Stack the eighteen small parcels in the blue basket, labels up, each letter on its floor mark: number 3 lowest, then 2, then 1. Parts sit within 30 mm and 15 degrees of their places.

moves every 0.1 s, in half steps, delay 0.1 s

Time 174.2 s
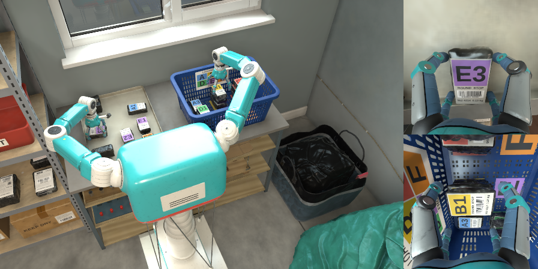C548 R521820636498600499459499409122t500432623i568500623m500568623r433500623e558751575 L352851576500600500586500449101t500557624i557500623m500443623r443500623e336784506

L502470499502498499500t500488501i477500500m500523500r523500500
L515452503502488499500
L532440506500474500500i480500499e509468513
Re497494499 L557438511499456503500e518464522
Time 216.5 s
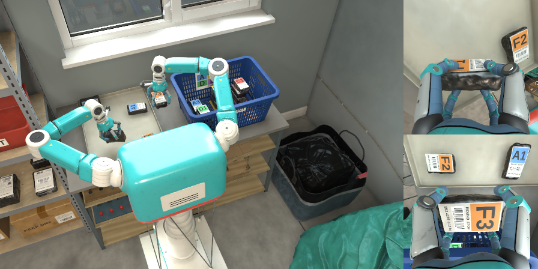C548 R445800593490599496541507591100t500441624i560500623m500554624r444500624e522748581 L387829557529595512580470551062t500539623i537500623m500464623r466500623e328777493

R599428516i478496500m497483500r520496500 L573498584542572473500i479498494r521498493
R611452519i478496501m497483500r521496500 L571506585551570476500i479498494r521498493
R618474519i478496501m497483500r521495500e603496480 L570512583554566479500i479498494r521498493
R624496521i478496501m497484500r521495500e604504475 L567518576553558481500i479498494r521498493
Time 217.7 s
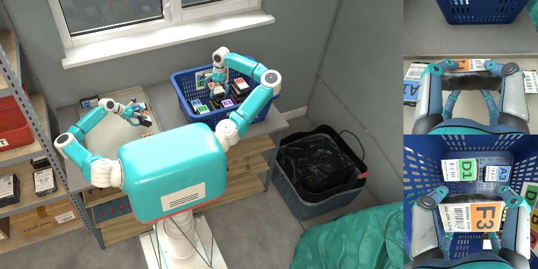C548 R522804608490599496540507591100t500441624i560500623m500554624r444500624e581755560 L414835588568568527570449451062t500539623i537500623m500464623r465500623e343802510

R621542520t499512501i479494501m496485500r522494499 Li479497494r521497493
R618542519t499513501i479494501m496485500r522494499 Li479497494r521497493
R614546520t499513501i479494501m496486500r522494499 Li479497494r521497493
R606558517t499512501i479494501m496486500r522494499 Li479497494r521497493
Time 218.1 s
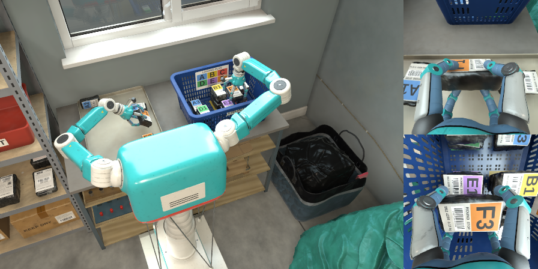C548 R548815613490599496541507591100t500441624i560500623m500554624r444500624e589758551 L414835588568568527570449451062t500539623i537500623m500464623r465500623e343802510

R593572515t499512501i479494501m496486500r522494499 Li479497494r521497493
R572580512t499512501i479494501m496486500r522494499 Li479497494r521497493
R552582509t499512501i479494501m496486500r522493499 Li479496494r521496493
R531566504t499512501i480494501m496487500r522493499 Li479496494r521496493
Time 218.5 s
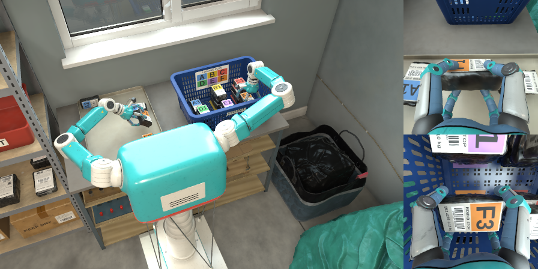C548 R564832616490599496541508591100t500441624i560500623m500554624r444500624e591762550 L414835588568568527571449451062t500539623i537500623m500464623r465500623e343802510

R516542501t499512501i480493501m495487500r522493499e496504509 Li479496494r521496493
R506518499t499512501i480493501m495487500r522493499 Li479496494r521496493
Rt499512501i480493501m495487500r522493499 Li479496494r521496493
Rt499512501i480493501m495487500r522493499 Li479496494r521496493
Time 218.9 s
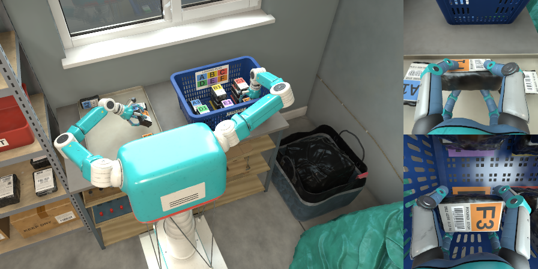C548 R566839616490599497541507591100t500441624i560500623m500554624r444500624e590762551 L414835588568568527571449451062t500539623i537500623m500464623r465500623e343801510

Rt499512501i480493501m495487500r522493499 Li479496494r521496493
R501498497t499512501i480493501m495488500r522493499 L501498497i479496494r521496493
R499512498499498498500t499512501i480493501m495488500r522492499 L501510497i479496494r521496493
R499528498t499512501i480493501m495488500r522492499 L500524500i479496494r521496493
R499542498502498499500t499512501i480493501m495488500r522492499 L498534501t500489497i479496494r521496493
R501546497502498499500t499512501i480493501m495488500r522492499 L499536498i479496494r521496493
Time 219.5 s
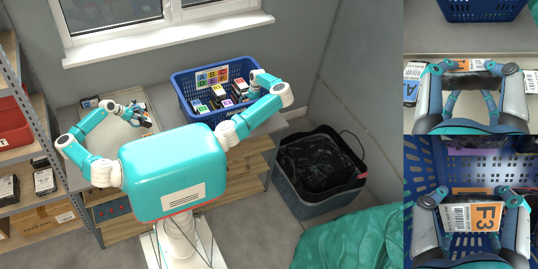C548 R566843616491599496540507591100t500441624i560500623m500555624r444500624e590764553 L414839588568568526570448451062t500539623i537500623m500464623r465500623e344804510

R500532496t499512501i481493501m494488500r522492499 L501526497i479496494r521496493
R501516497t499512501i481493501m494488500r522492499 L500512500i479496494r521496493
Rt499512501i481493501m494488500r522492499 L500502500500500500500i479496494r521496493
Rt499512501i481493501m494488500r522492499 L501498497i479496494r521496493
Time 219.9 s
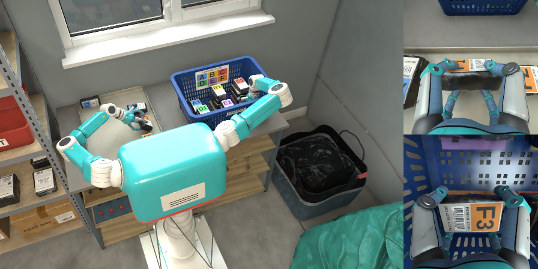C548 R566850616491600497539507592100t500441624i560500623m500555624r444500624e589765554 L413844588568568527571449451062t500539623i537500623m500464623r466500623e344807509

R499496498t499512501i481493501m494488500r522492499 Li479496494r521496493
Rt499512501i481493501m494488500r522492499 Li479496494r521496493
Rt499512501i481493501m494488500r522492499 Li479495494r521496493
Rt499512501i481493501m494488500r522492499 Li479495494r521495493
Rt499506501i491497501m497494500r511497500 Lt500494499i489498498m500511498r511498498
Rt500499500i500500501m500500501r500500501 L499496498t500499500i499500500m500501500r501500500
Rt500498500i501500500m500501500r499500500 L499494498t500502500i501500500m500499500r499500500
R502494499t500498500i502500500m500503500r498500500 L498494496t500503500i502500500m500498500r498500500
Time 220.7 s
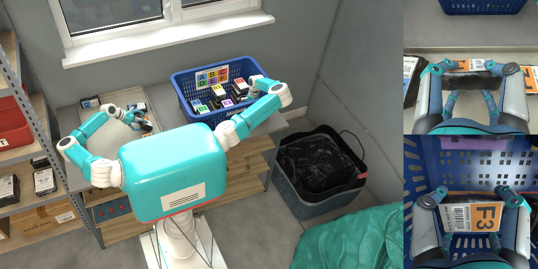C548 R566850616491600497539507592103t500440624i561500623m500556624r443500624e589765554 L413844588568568526571448451064t500540623i538500623m500463623r464500623e344806509

R502488499t500497500i503500500m500504500r497500500 L498494496t500504500i503500500m500497500r497500500
R499476498t500493500i508500500m500510500r491500500 Lt500508500i509500500m500490500r489500500
R499454498t500488498i511500499m500515499r485500499 L499496498t500517500i518500499m500480499r478500499
R498428496t500491499i508500500m500512499r488500499 L496494497t500513500r481500499
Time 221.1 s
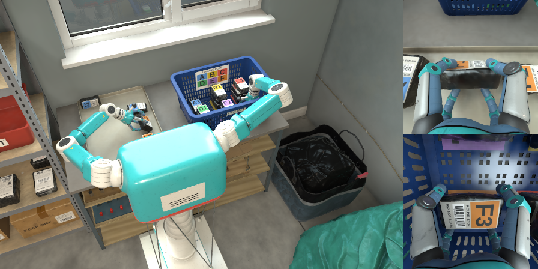C548 R566847616491600497539507592116t500434624i567500623m500563624r436500624e590764553 L413844588568568526570448451076t500546623i544500623m500457624r458500623e344806509

R491402496 L487488493t500507500i510500499m500489499r489500499
R482386491r499500500 L475478486t500501500i504500500m500497500r497500500
R469382484 L461464477497500504500
R452384478 L450448465496500509500
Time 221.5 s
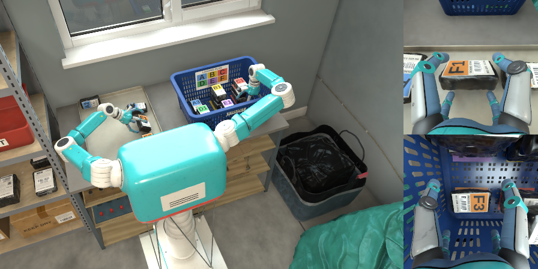C548 R563825615491600497539506592126t500427623i573500623m500572623r427500623e592759548 L409841586568569526571449451101t500557623i557500623m500443623r443500623e340804506

R435398471499500498500 L447434446493500517500
R418416464 L448426430490500528500
R402438459 L452424417485500537500i499500500
R390458454502500499500e480484522 L452426408484500542500
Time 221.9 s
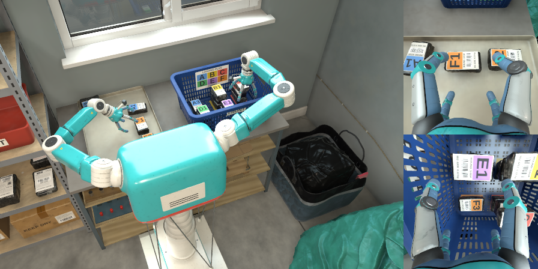C548 R548805608492600497539506592126t500427623i573500623m500572623r427500623e590757549 L397827574556580522578458454100t500557623i557500623m500443623r443500623e331788498

R383472448501500497500e473482530 L451432402481500546500
R380474447e464482539 L451438397479500547500
R380478447500500500500 L453446401481500546500
R380478447502500499500 L455458406483500545500e494438467
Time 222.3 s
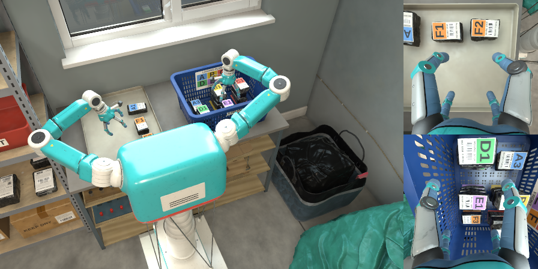C548 R522799597494600497539505592126t500427623i573500623m500572623r427500623e582753557 L386813552525596510589481459100t500557623i557500623m500443623r443500623e327771490

R377478447 L463470420484500538500e499452476
R378480448501500497500 L473482444489500526500
R380484447 L486492469492500515500
R378486448e402472546 L494496489
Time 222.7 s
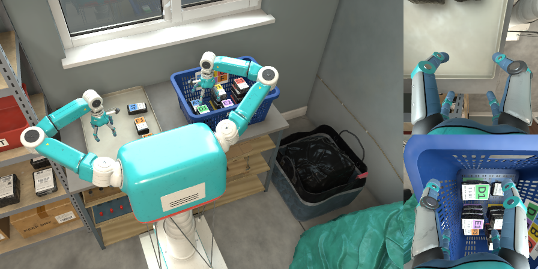C548 R496795586497600498539503592126t500427623i573500623m500572623r427500623e565747569 L378808537501600501592499460100t500557623i557500623m500443623r443500623e327764485

R380490447500502500500e392470539 L501496497
R379492446502502499500e383472531
R382502447502500499500e381480523
R388520450e385490517
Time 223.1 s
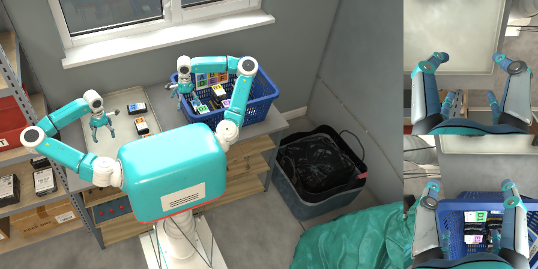C548 R469794574498600499540502592126t500427623i573500623m500572623r427500623e540741576 L378808536500600500592500460100t500557623i557500623m500443623r443500623e327764486

R397544454500500500500
R406566459502500499500
R413584462
R418590464502500499500
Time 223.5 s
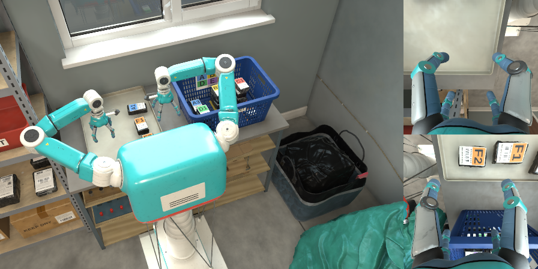C548 R447806564499600499540501592126t500427623i573500623m500572623r427500623e516745579 L378808536500600500592500460100t500557623i557500623m500443623r443500623e327764486

R423590466
R429586467e410540488
R443570473500500500500e430534487
R461544482
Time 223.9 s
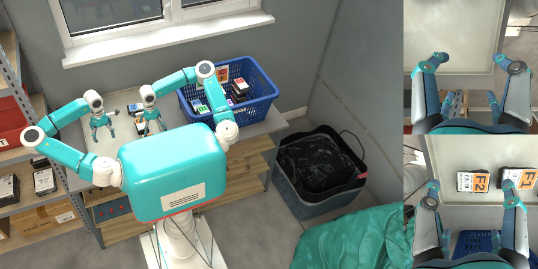C548 R431826557500600500540500592126t500427623i573500623m500572623r427500623e497754577 L378808536500600500592500460100t500557623i557500623m500443623r443500623e327764486

R478524489
hold
hold
R502496499
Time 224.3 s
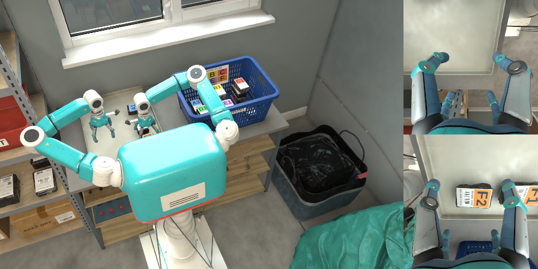C548 R427831555500600499540500592126t500427623i573500623m500572623r427500623e493757576 L378808536500600500592500460100t500557623i557500623m500443623r443500623e327764486

hold
R500504500
R501518502500498500500
R502540504502496499500
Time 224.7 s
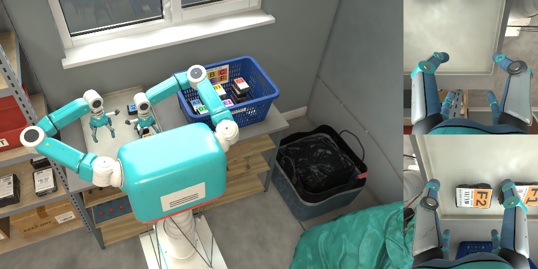C548 R427832555500600499540500592126t500427623i573500623m500572623r427500623e493758577 L378808536500600500592500460100t500557623i557500623m500443623r443500623e327764486

R501562506502494499500
R500570504501494502500
R501564502501496502500
R501548502
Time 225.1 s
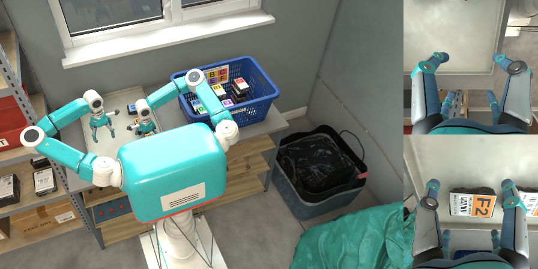C548 R427845557500600500536500593126t500427623i573500623m500572623r427500623e491766578 L378808536500600500592500460100t500557623i557500623m500443623r443500623e327764486

R500528500
R502514499
hold
hold
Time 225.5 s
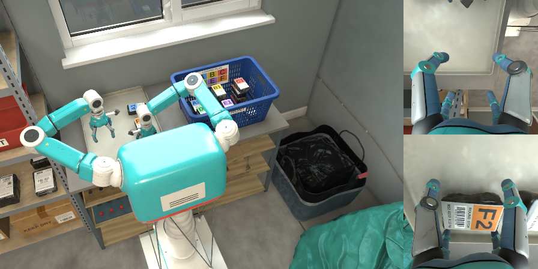C548 R427851557500600500536500593126t500427623i573500623m500572623r427500623e490769578 L378808536500600500592500460100t500557623i557500623m500443623r443500623e327763486

hold
R499498498t500509500i491500500m500491500r509500500
Rt500513500i488500500m500487500r512500500
Ri489500500m500488500r511500500
R502498499t500509499i490500499m500489499r510500499
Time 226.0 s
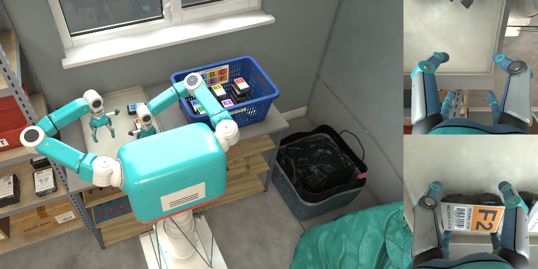C548 R427852557500600500536500593113t500437624i564500624m500563623r437500624e490769578 L378808536500600500592500460100t500557623i557500623m500443623r443500623e327764486

Rt500507500i489500500m500489500r511500500
Rt500502501i500500499m500499500r502500500
Rt500500502i492500502m500491502r507500502
Rt500506502i483500501m500482501r516500501
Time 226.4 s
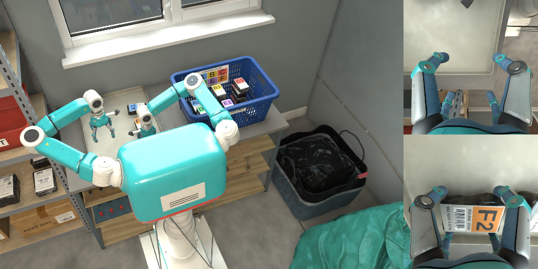C548 R427852557500600500536500593106t500440624i560500623m500559623r441500623e490769578 L378808536500600500592500460100t500557623i557500623m500443623r443500623e327764486

R499488498t500511502i476500501m500476500r523500500
R502478499t500512501i478500501m500478500r521500500
R507456501
R515434503
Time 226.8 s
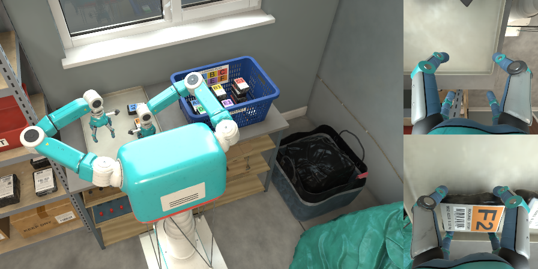C548 R427847557500600500536500593102t500441624i558500624m500556623r444500624e492766578 L378808536500600500592500460100t500557623i557500623m500443623r443500623e327764486

R531414511
R546400519i478499500
R560392525e575432506
R568390526
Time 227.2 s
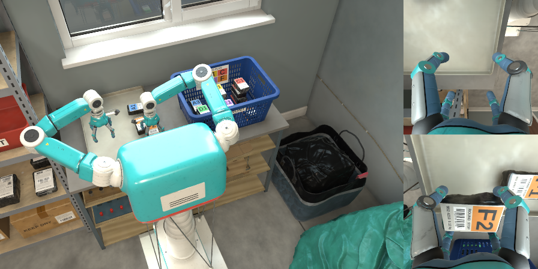C548 R437827561500600501536500593102t500441624i558500624m500556623r444500624e504754580 L378808536500600500592500460100t500557623i557500623m500443623r443500623e327764486

R570388527
R573390527
R574392529499502498500
R577398530
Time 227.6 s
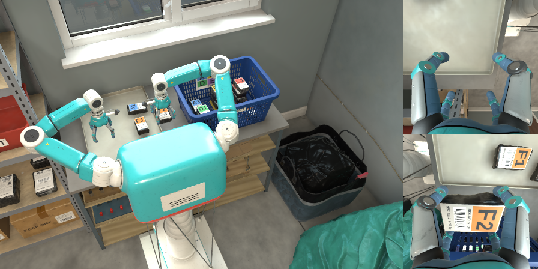C548 R452803568500600501536500593102t500441624i558500624m500556623r444500624e524743579 L378808536500600500592500460100t500557623i557500623m500443623r443500623e327764486

R587416533i478499500m501479500r519499500e594474481
R600438540500502500500i478499500m501479500r519499500e602486479
R610464546i478498500m501479500r520498500e607506480
R617486547i478498500m501479500r520498500e610518477
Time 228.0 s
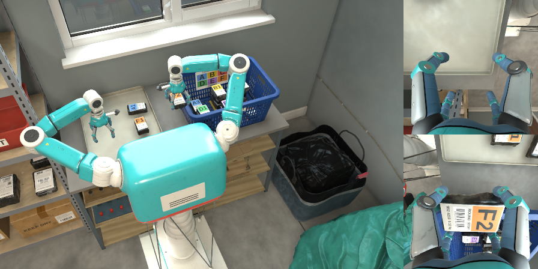C548 R473790577499600501537500593102t500441624i558500624m500556623r444500624e546740574 L378808536500600500592500460100t500557623i557500623m500443623r443500623e327763486

R620502548499502498500i478498500m501479500r520498500e606524470
R621512550t500510501i478498500m501479500r520498500e600530463
R621520550i478498500m502479500r520498500e591532459
R620526548i478498500m502479500r520498500e585534456
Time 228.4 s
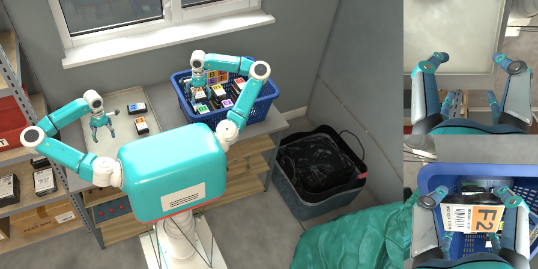C548 R500793588500600500538500593103t500441624i558500624m500556623r444500624e569747566 L378808536500600500592500460100t500557623i557500623m500443623r443500623e327764486

R619532546500502500500i478498500m502479500r520498500e574530452
R617536547i478498500m502479500r520498500
R615538548i478498500m502479500r520498500
R614542546i478498500m502479500r520498500
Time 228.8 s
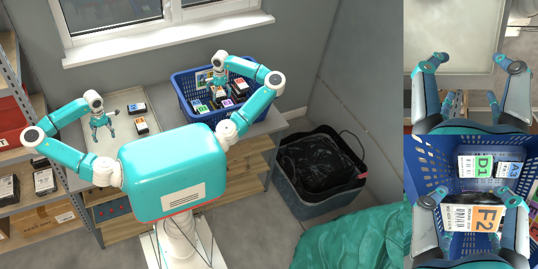C548 R525801599499600500539500592103t500441624i558500624m500556623r444500624e584753556 L378808536500600500592500460100t500557623i557500623m500443623r443500623e327764486

R614546546501502497500i478497500m502479500r520497500
R614546546i478497500m502479500r520497500
R609550545500502500500i478497500m502479500r520497500
R603556541i478497500m502479500r520497500
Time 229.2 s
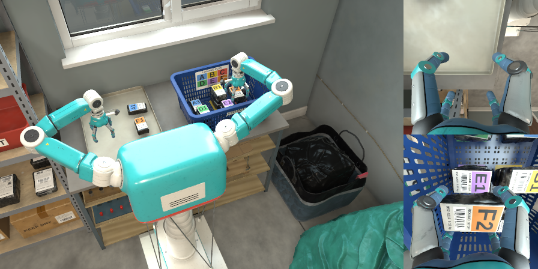C548 R550812610500600500540501592103t500441624i558500624m500556624r444500624e590757549 L378808536500600500592500460100t500557623i557500623m500443623r443500623e327764486

R588564535i478497500m502479500r520497500
R568566527i478497500m502479500r520497500
R542554516i478497500m503479500r520497500
R523538509i478497500m503479500r519497500
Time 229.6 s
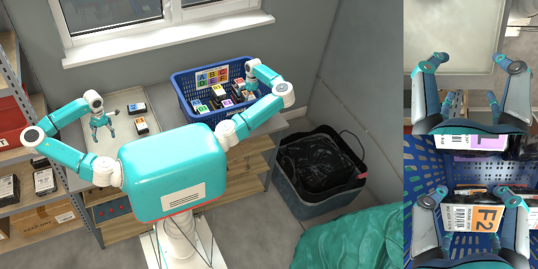C548 R565826616499600499540501592103t500441624i558500624m500556624r444500624e591760549 L378808536500600500592500460100t500557623i557500623m500443623r443500623e327764486

R508518503i477497500m503479500r519497500
Ri477497500m503479500r519497500
R501496497i477497500m503479500r519497500
Ri477497500m503479500r519497500
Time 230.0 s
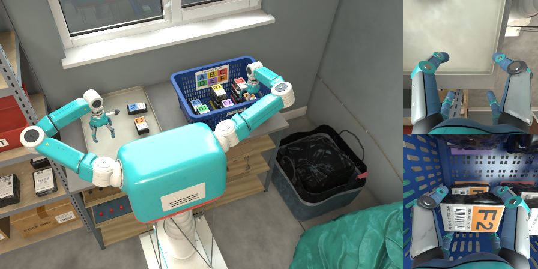C548 R566829617500600500540500592103t500441624i558500624m500556624r444500624e591761550 L378808536500600500592500460100t500557623i557500623m500443623r443500623e327764486

R499498498i477497500m503479500r519497500
R499512498502502499500i477496500m503479500r519496500
R500530496i477496500m503479500r519496500
R502544495500502500500i477496500m503479500r519496500
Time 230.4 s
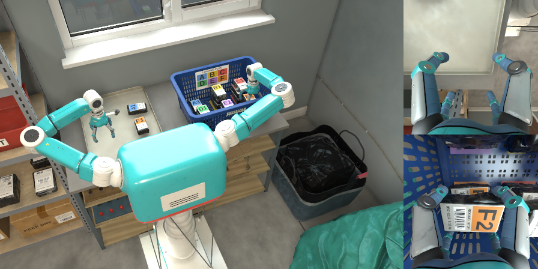C548 R566833616500600500541500591103t500441624i558500624m500556624r444500624e591761550 L378808536500600500592500460100t500557623i557500623m500443623r443500623e327764486

R503546496500502500500i477496500m503479500r519496500
R501534497i477496500m503479500r519496500
R499516498i477496500m503479500r519496500
R501504497i477496500m503479500r519496500
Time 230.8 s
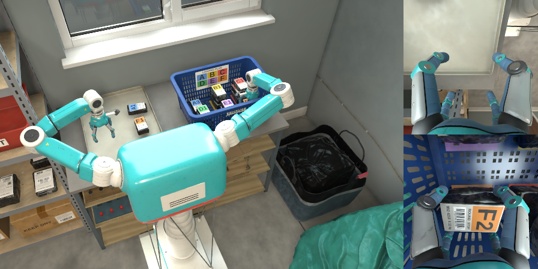C548 R566841616500600500542500591103t500441624i558500624m500556624r444500624e590763551 L378808536500600500592500460100t500557623i557500623m500443623r443500623e327764486

Ri477496500m503480500r519496500
Rt501511501i476496500m503480500r519496500
Rt501511501i476496500m503480500r519496500
Rt501508501i482497501m502485501r514497501
R500496500t500503501i494499501m501495501r505499501
Rt500499500i501500500m500501500r499500500
Rt500498500i502500500m500502500r498500500
R499492498t500497500i503500500m500503500r497500500
